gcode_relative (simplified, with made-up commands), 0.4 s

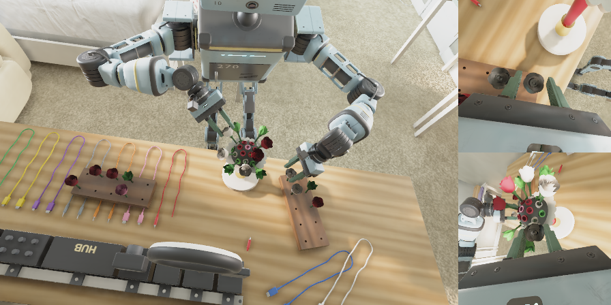R 485 -78 231, 51 62 -60, 30 -78 -55, 36. L 585 166 98, 8 -46 -88, -99 -12 -3, 51. Base. Camera 961 -135 880, -51 8 -86, 5 100 7

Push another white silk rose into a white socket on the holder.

T1 G91 G1 X-0.5 Y-0.7 Z0.5 A0.0 B0.0 C0.0 S53.7
T2 G91 G1 X0.0 Y-0.1 Z-1.7 A0.0 B0.0 C0.0 S31.6
